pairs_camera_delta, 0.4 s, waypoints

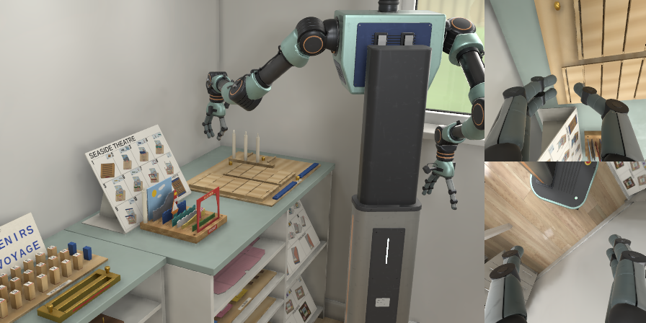R 713 132 2148, -1 95 32, -37 -30 88, 126, tips 0 -75 146, 12 74 147, -12 74 147. L -114 -109 2475, -6 93 37, 78 28 -57, 25, tips 0 22 145, 12 -21 147, -12 -21 147. Base. Camera 882, 0 -95 -32

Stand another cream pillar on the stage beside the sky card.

R: position x=+0 y=+0 z=-1 rotation rx=+0.1 ry=+0.0 rz=-0.1 thumb thumb_x=+0 thumb_y=+0 thumb_z=+0 index index_x=+0 index_y=+0 index_z=+0 middle middle_x=+0 middle_y=+0 middle_z=+0 | L: position x=+0 y=+0 z=-1 rotation rx=+0.1 ry=+0.0 rz=+0.0 grip=+1 thumb thumb_x=+0 thumb_y=+0 thumb_z=+0 index index_x=+0 index_y=+0 index_z=+0 middle middle_x=+0 middle_y=-1 middle_z=+0 | base forward=+20 left=-9 turn_left=-7.9
